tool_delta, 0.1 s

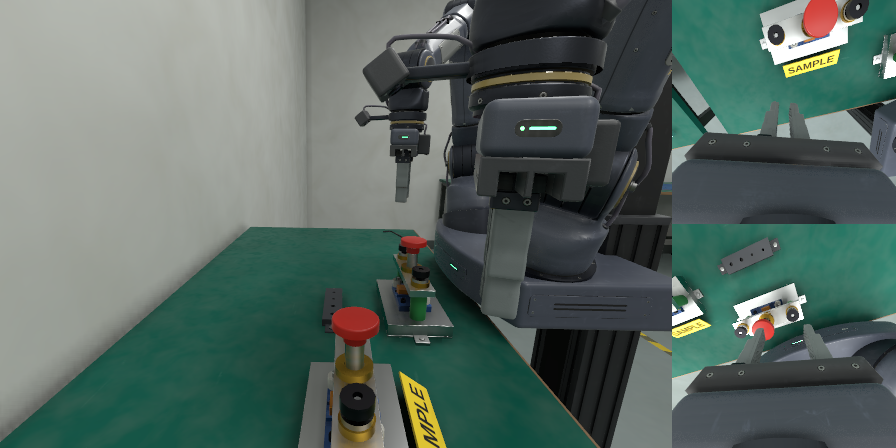R 133 89 631, 0 100 0, 27 0 96, 56. L 115 97 208, 0 100 0, 37 0 93, 15. Base. Camera 314, 0 23 97, 100 -1 0

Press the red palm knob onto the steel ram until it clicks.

R522536472500500500500 L500500500500500500500 B500500500
